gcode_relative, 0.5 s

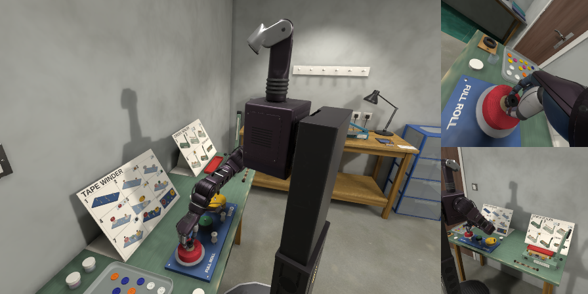R 218 233 78, -2 2 -100, 9 100 2, 11, tips 8 22 105, 17 54 106, 6 37 59, -8 34 52, -18 34 47. Base. Camera -209 622 686, 56 -74 -38, -80 -60 1

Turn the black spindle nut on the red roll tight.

G91 G1 X0.0 Y0.0 Z0.0 A0.0 B0.0 C0.0 S17.4
M100 (thumb) -3.4 -18.7 3.2
M100 (index) -3.3 18.1 4.0
